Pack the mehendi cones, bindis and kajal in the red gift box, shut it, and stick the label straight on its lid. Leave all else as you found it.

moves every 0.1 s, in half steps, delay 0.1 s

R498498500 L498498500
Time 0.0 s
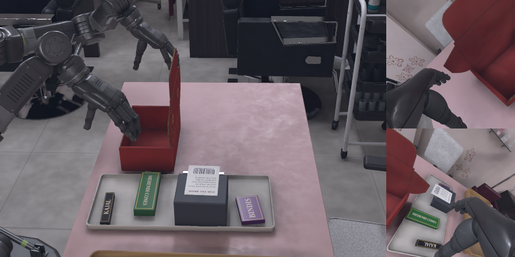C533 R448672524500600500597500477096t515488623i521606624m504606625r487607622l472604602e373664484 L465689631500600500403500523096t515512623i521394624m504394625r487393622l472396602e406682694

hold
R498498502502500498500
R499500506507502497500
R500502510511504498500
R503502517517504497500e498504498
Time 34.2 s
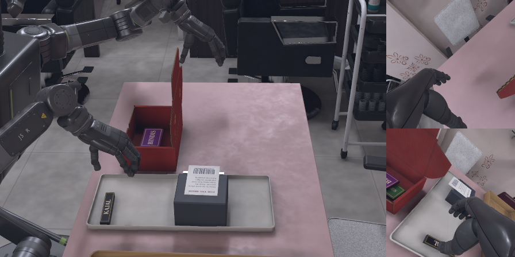C533 R446698521499600509600501499067t515506625i521588626m504588625r487588621l473589609e370670459 L500688642500600500401500517096t515512623i521394624m504394625r487393622l472396602e437682700

R483502470
hold
R500498500500500500500
hold
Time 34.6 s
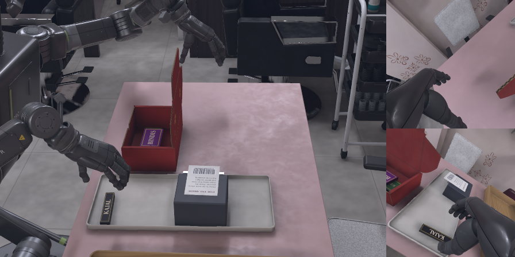C533 R442699513500598518600500500067t515506625i521588626m504588625r487588621l473589609e358673458 L500688642500600500401500517096t515512623i521394624m504394625r487393622l472396602e437682700

hold
hold
R491510502t500501500m500498500r500497500l499500500
R487522502t500507500i500494500m500492500r500492500l499494500
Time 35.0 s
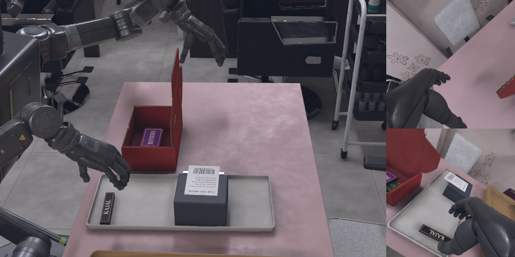C533 R442699513500598518600500500067t515506625i521588626m504588625r487588621l473589609e358673458 L500688642500600500401500517096t515512623i521394624m504394625r487393622l472396602e437682700

R484530501t500511500i500490500m500488500r500488500l500491500
R484530501t500511500i500490500m500488500r500489500l500492499
R492532500t500509500i500491500m500495500r500495500l500498499
R500536502t500503500m500497500r500497500l500497500
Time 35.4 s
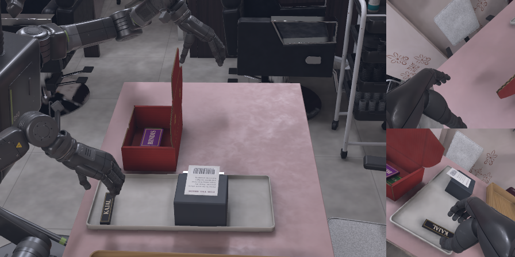C533 R440706514500598518600500500045t515516625i521578626m504575625r488576621l473579609e354674458 L500688642500600500401500517096t515512623i521394624m504394625r487393622l472396602e437682700

R504538501t500503500l500497500
R506540501t500503499i500497499m500498499
R506532501t500501500i500499500m500499500
R504524503
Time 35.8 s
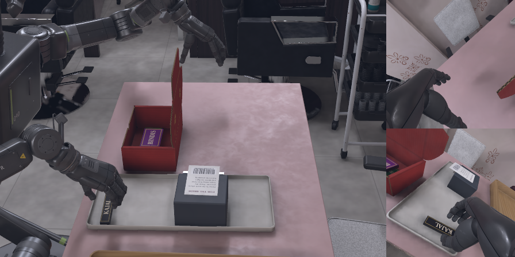C533 R441714514500598518600500500037t515521624i521573625m504573625r488574621l473576609e354675457 L500689642500600500401500517096t515512623i521394624m504394625r487393622l472396602e437682700

R504520501i500501500m500501500
R506518501
R506518501
R502516500
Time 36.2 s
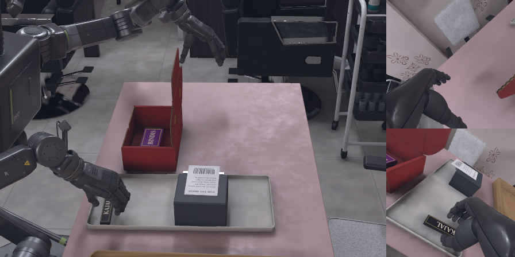C533 R442718514500598518600500500039t515520625i521573625m504574625r488574621l473576609e354676457 L500688642500600500401500517096t515512623i521394624m504394625r487393622l472396602e437682700

R500516502
R498514502
R498510502
hold
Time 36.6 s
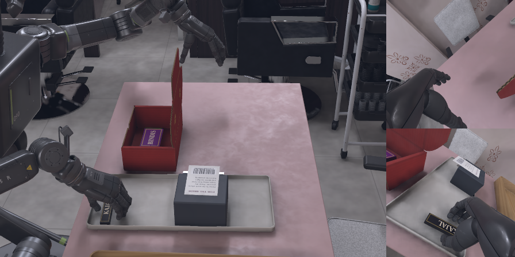C533 R443722514500598518600500500039t515520625i521573625m504574625r488574621l473576609e355677457 L500688642500600500401500517096t515512623i521394624m504394625r487393622l472396602e437682700

R498498500500498500500
Rm500500501
hold
hold
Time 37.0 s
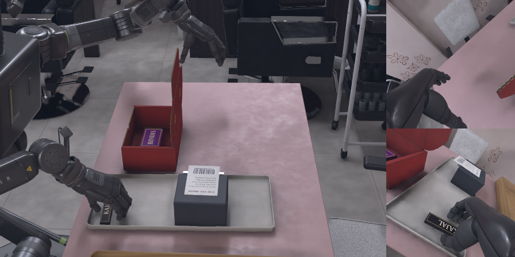C533 R443722514500598518600500501039t515520625i521573625m504573625r488574621l473576609e355677457 L500689642500600500401500517096t515512623i521394624m504394625r487393622l472396602e437682700

Rt500506500i500495500m500495500r500495500l500495500
hold
Rt500506500i500495500m500495500r500495500l500495500
Rt500505500i500495500m500495500r500495500l500495500
Rt500505500i500495500m500495500r500496500l500495500
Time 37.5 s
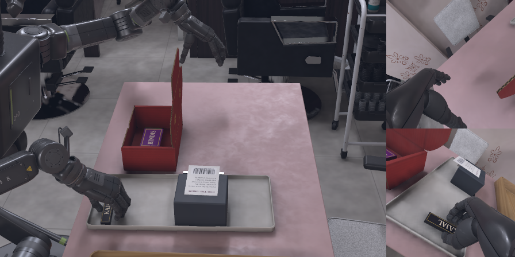C533 R443722514500598518600500501028t515526625i521568625m504570625r488569621l473571609e355677457 L500689642500600500401500517096t515512623i521394624m504394625r487393622l472396602e437682700

R498500502t500505500i500495500m500494500r500496500l500495500
Rt500505500i500495500m500494500r500496500l500495500
Rt500500499i500499500m500494500r500496500l500495500
Rt500500499m500494499r500498500l500495500
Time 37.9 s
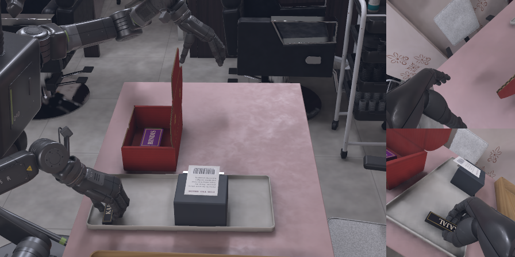C533 R443722514500598518600500501020t515529625i521564626m504565626r487564622l473564609e355677457 L500688642500600500401500517096t515512623i521394624m504394625r487393622l472396602e437682700

Rm500493499r500501500l500495500
Rt500503499i500498499m500499499r500499500l500497500
Rt500509498i500495499m500499499r500499500
Rt500514497i500493499m500498499
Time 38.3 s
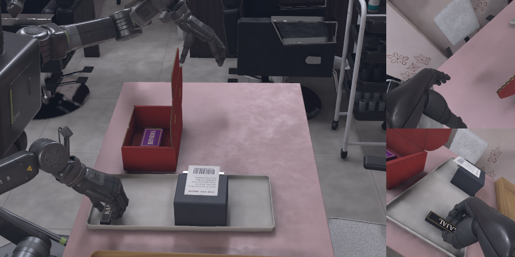C533 R443722514500598517600500501019t516528624i521563625m504562626r487563622l473559609e355677457 L500689642500600500401500517096t515512623i521394624m504394625r487393622l472396602e437682700

Rt500515496i500493498m500496499r500498500l500499500
Rt500513497
Ri500492497
Rr500498499
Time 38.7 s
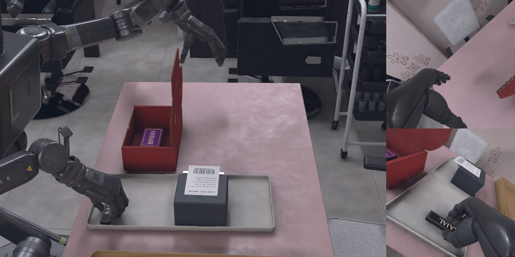C533 R443722514500598518600500501017t516530624i521563625m504562625r487561622l472559609e355677457 L500688642500600500401500517096t515512623i521394624m504394625r487393622l472396602e437682700

Rt500513496
hold
R498498500
hold
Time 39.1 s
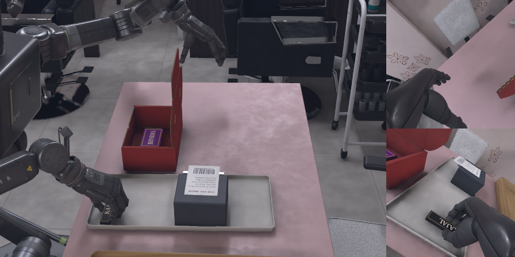C533 R443722514500598518600500501017t516530624i521562625m504562625r487561621l472559609e355677457 L500689642500600500401500517096t515512623i521394624m504394625r487393622l472396602e437682700

hold
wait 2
R498478502
R498454502
R500428502
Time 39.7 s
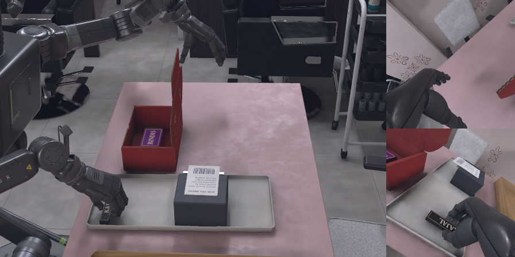C533 R443719514500598518600500501017t516530624i521562625m504562625r487561621l472558609e355677457 L500689642500600500401500517096t515512623i521394624m504394625r487393622l472396602e437682700

R501412504e516480499
R507406518500502500500e536474503
R516412534
R531442561500504500500
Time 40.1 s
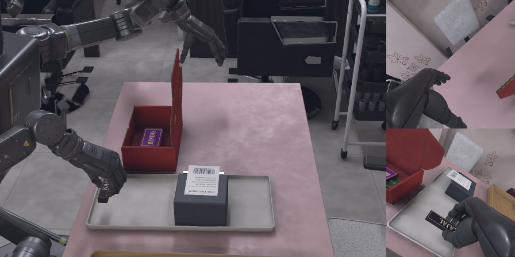C533 R444703516500598518600500500017t516530624i521562625m504562625r487561621l472558609e358673458 L500688642500600500401500517096t515512623i521394624m504394625r487393622l472396602e437682700

R543470583500506500500
R543490598500508500500
R533494604500506500500e614472544
R521498606e601474546
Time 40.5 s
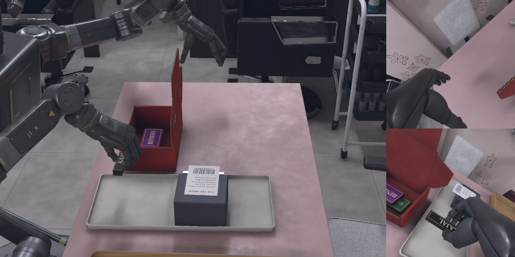C533 R452697532500598518600500496017t516530624i521562625m504562625r487561621l472558609e379669462 L500689642500600500401500517096t515512623i521394624m504394625r487393622l472396602e437682700

R513498606500502498500e597474555
R506500607500502498500e594476563
R502500606e590474572
R502502608t499513496i499493498r500499500l501499499
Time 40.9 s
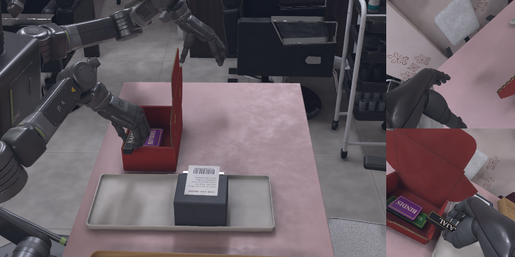C533 R455697554501598517600500494017t516530624i521562625m504562625r487561621l472558609e399663472 L500688642500600500401500517096t515512623i521394624m504394625r487393622l472396602e437682700

R503502604500502500500
R504500598
R502500586
R500500565
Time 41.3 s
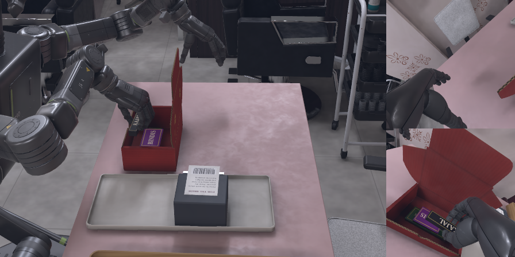C533 R457698575501599517600500493017t516530624i521563625m504562626r487561622l473558609e416659489 L500689642500600500401500517096t515512623i521394624m504394625r487393622l472396602e437682700

R498498544r501498499l499501500
R498498522
R499498506
hold
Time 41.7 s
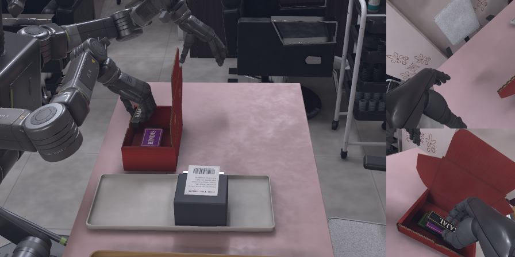C533 R457698584501599517600500493017t515530624i521563625m504562626r488561621l473559609e422658498 L500689642500600500401500517096t515512623i521394624m504394625r487393622l472396602e437682700

hold
hold
R517510497e500504498
R534526494e502514498
R536546493
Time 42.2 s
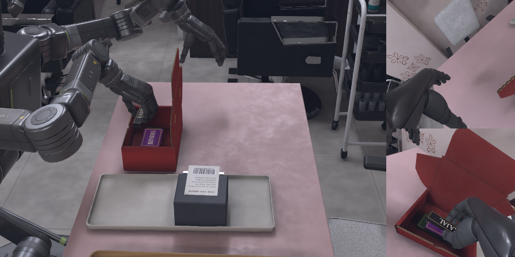C533 R459699583501599517600500493017t515530624i521563625m504562626r488561621l473559609e422658498 L500689642500600500401500517096t515512623i521394624m504394625r487393622l472396602e437682700

R525558495502500500500
R511556496
R502542498
R496532499
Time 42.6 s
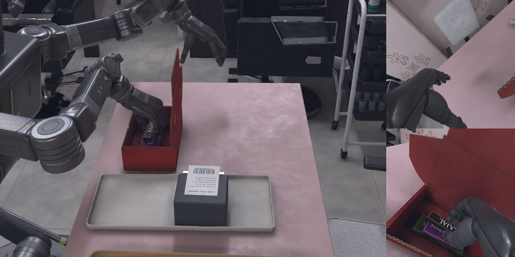C533 R464711583501598518600500493017t515530624i521563625m504562626r488561621l473559609e423665498 L500689642500600500401500517096t515512623i521394624m504394625r487393622l472396602e437682700

R496524499
hold
R498502498
Rm501497499r500499500l500501501
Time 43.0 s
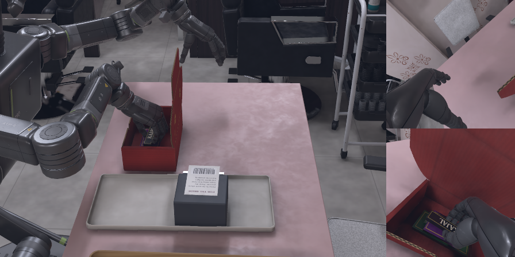C533 R464715583501598518600500493017t516530624i521563625m504562625r488561621l473559609e424668497 L500689642500600500401500517096t515512623i521394624m504394625r487393622l472396602e436682700

hold
hold
Rt499506499i500496499m500499500r500499500
Rt500499500i500499500m499500500r500499500l500499499
Ri500501500m500501500r500501500l500500499
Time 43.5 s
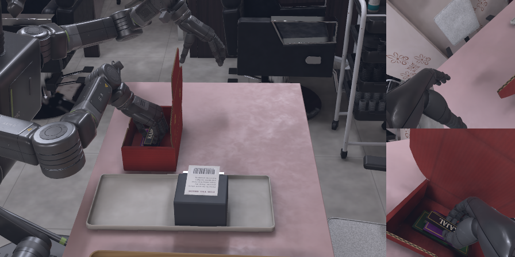C533 R464715583501598518600500493018t515529625i521563625m504562625r488561622l473560609e424668497 L500689642500600500401500517096t515512623i521394624m504394625r487393622l472396602e437682700

Rt500499500i500502500m500502500r500502500l500502500
Rt500499500i500503500m500503500r500503500l500503500
Rt500498500i500503500m500504500r500503500l500504500
Rt500493499i500506500m500510500r500509500l500511500
Rt500495500m500511501
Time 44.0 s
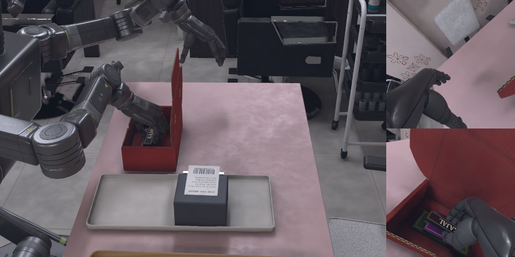C533 R464715583501598518600500493023t515527625i521566625m504564625r488564622l473562609e424668497 L500689642500600500401500517096t515512623i521394624m504394625r487393622l472396602e437682700

Ri500504500m500509500l500509500
Rm500506500
R498486498m500503500
R498464500e498476502
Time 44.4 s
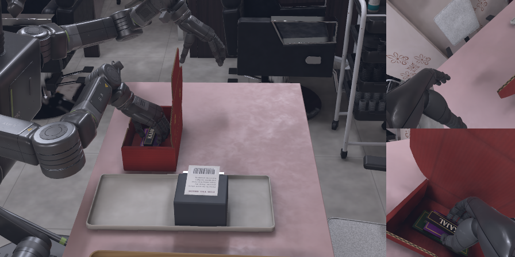C533 R464715583501598518600500493036t515522625i521571625m504574625r488572622l473573609e424668497 L500689642500600500401500517096t515512623i521394624m504394625r487393622l472396602e437682700

R492440500m500498501e496462501
R480424500m500496500e493454503
R467430500m500496500
R460450498
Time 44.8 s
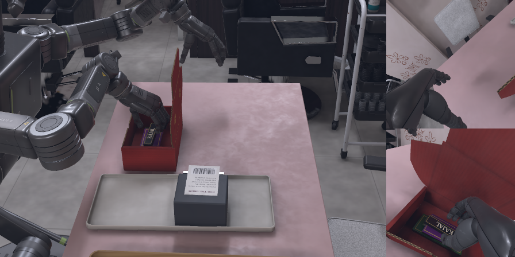C533 R463705583501598518600500493036t515522625i521571625m504574625r488572622l473574609e423662498 L500689642500600500401500517096t515512623i521394624m504394625r487393622l472396602e437682700

R465474500
R480488500
hold
hold
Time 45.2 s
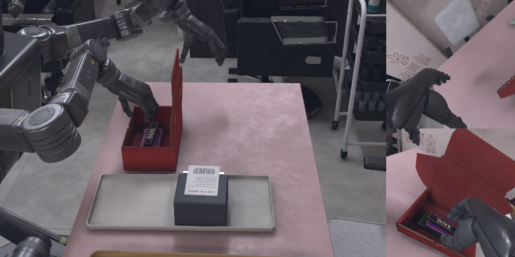C533 R457698583501598518600500493035t515522625i521571625m504572625r488572622l473574609e422658497 L500688642500600500401500517096t515512623i521394624m504394625r487393622l472396602e437682700

hold
B500499501
R498498498 B498495511
B494488526
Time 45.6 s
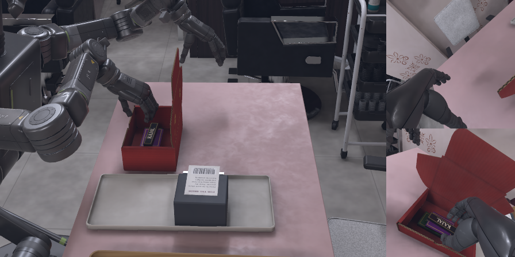C533 R457698583501598518600500494035t515522625i521571625m504572625r488572622l473574609e422658497 L500689642500600500401500516096t515512623i521394624m504394625r487393622l472396602e437682700

B492483538
B492484535
B495491520
hold
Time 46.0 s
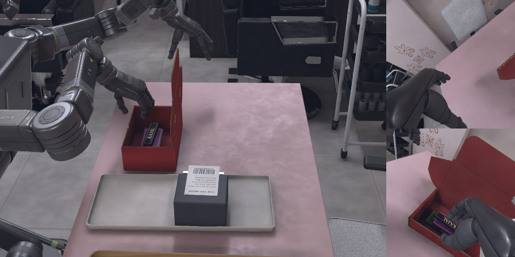C533 R453698587500598518600500503035t515522625i521571625m504572625r488572622l473574609e427658499 L490688650500600500400500507096t515512623i521394624m504394625r487393622l472396602e423682702

hold
hold
hold
hold
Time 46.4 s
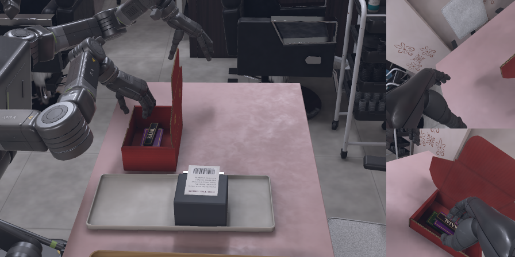C533 R454698588499598518600500503035t515522625i521571625m504572625r488572622l473574609e427658499 L491689651499600500400499507096t515512623i521394624m504394625r487393622l472396602e422682702

hold
hold
hold
hold
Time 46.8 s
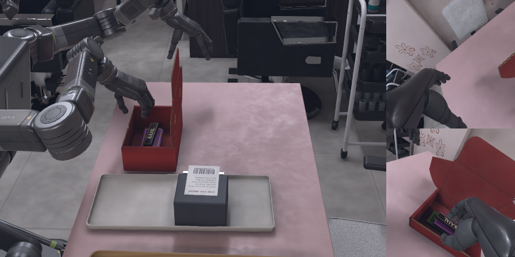C533 R453698588499598518600500503035t515522625i521571625m504572625r488572622l473574609e427658499 L490688651500600500400500507096t515512623i521394624m504394625r487393622l472396602e422682703

hold
R499478494498500500500t500505500i500495500m500496500r500495500l500495500 L481496490t500496501i500504501m500504500r500505500l500503502
R500456490496502497500t500506500m500495500 L465496481t500490501i500510501m500510500r500510500l500507504
R503432486494504497500i500495500m500495500r500495500l500495500 L448496472500498500500t500490501i500507501m500512500r500512500l500509504
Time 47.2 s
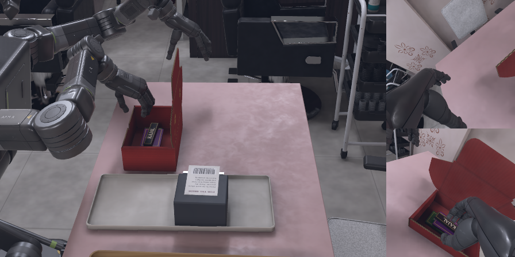C533 R454696587499599517600500503030t515524625i521569625m504570625r488569622l473571609e427657499 L488689650500600500400500507096t515510624i521397625m504396625r488396622l472397603e422682703

R505416485494504497500t500505500i500495500m500495500r500495500l500495500 L441498468t500494500i500505500m500505500r500505500l500504502
R508402481493504497500t500505500i500495500m500495500r500495500l500495500 L434500461500498498500t500499500i500501500r500503500l500503501
R506398479491506496500t500505500i500495500m500495500r500495500l500496500e480442510 L433502455500498498500t500490501i500506501m500502500e498490502
R506394479491506496500t499505500i500494500m500495500r500495500l500496500e477438512 L433506445500496500500t500498500i500501500r500502500e505480497
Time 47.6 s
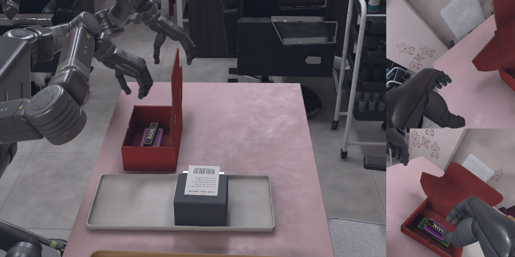C533 R455679584502599512600498500017t516531625i521562626m504563625r488563622l473565609e425649500 L476689643501600500400501505083t515502624i521404626m504404625r488405622l472404607e421683704

R508394479491506496500t499505500i500494500m500495500r500495500l500496500e477444514 L439510438t500493500i500502500m500502500e512472490
R519400475491506496500t500505500i500494500m500495500r500495500l500496500e481452517 L456520429500498502500t500485500i500507500m500504500e523472478
R534408470491506496500t500505500i500494500m500495500r500495500l500496500e483460515 L474526422500498500500t500503500i500500499m500501500l501502501e531470467
R560436462493504497500t500505500i500494500m500495500r500495500l500496500e490480508 L487530420500498500500e539482454
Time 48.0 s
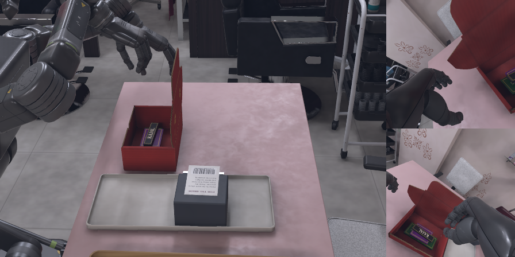C533 R459658579505600505600495496005t515536625i521555626m504557625r488557622l473560609e420637503 L466692631501600500400501503065t515489625i521410626m504408625r488406622l472405607e423678702

R579468458494504497500t500506500m500495500r500495500l500496500 L490532423500498500500m500498500l501501501e540486451
R583494459494502497500t500506498i500495498m500498499l500494500 L497528432500498500500i500499500m500499500l500498500e536486452
R576502463496502497500t502519493i499489496m500495498 L499522439e531488457
R558506472t503523490i499487494m500494497 L497518453500498500500
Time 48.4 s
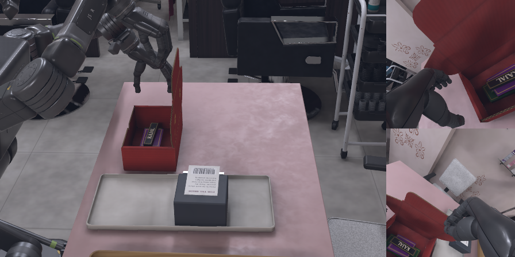C533 R474652571506600501600494494000t515541624i521551626m504552625r488551622l473555609e420635504 L465699616501600500400501501078t515499625i521407625m504407625r488406622l473406607e430674693

R540504481498502498500t502513495i499492497m500497499 L497512463
R520502490t501502499i499497498m500500501 L498508479
Rt501500499i499497499
Ri500497499
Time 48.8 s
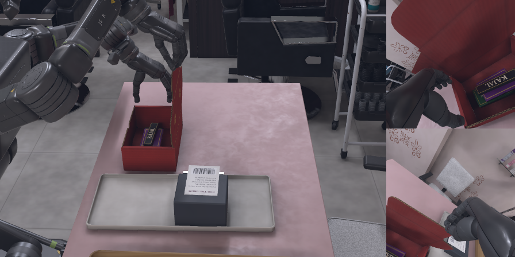C533 R482653568507600500600493493000t514543624i521552626m504551625r488551622l473553609e421637504 L465702609501600500400501501078t515499625i521407625m504407625r488406622l472405607e435674686

Rm500500499
hold
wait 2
L496496499
hold
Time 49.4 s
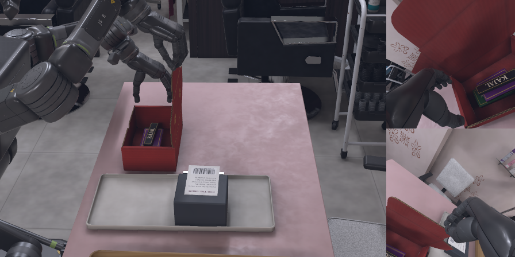C533 R482653568507600500600493493000t514542623i522551626m504551625r488551622l473553609e421637504 L465702610501600500400501501078t515499625i521407625m504407625r488406622l472405607e434674686

hold
hold
R496506499 L498512500
R496514501500498500500 L498528502
R496518501 L498536502500500502500
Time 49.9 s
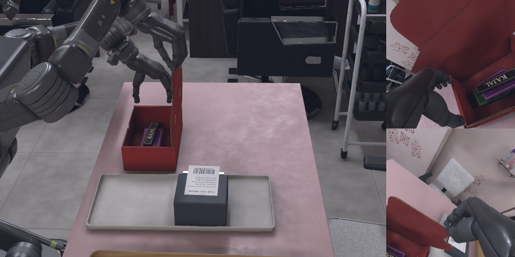C533 R482654568507600500600493493000t514542623i522551626m504551625r488551622l473553609e421638504 L464703610501600500400501501078t515499625i521407625m504407625r488406622l472405607e434674686

R496516499 L498532500499500504500
R490514500 L498524500
R484518499
R482520501t501507498i499496498m500501501 L498524502
